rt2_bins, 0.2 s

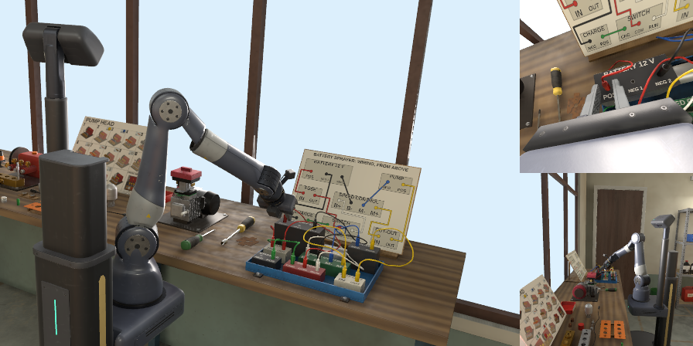R 448 -273 127, 73 0 -69, -1 -100 0, 24. Base. Camera -975 -823 674, 88 40 -26, 43 -90 7

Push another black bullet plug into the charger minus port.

0 118 129 142 123 126 126 198 128 128 128
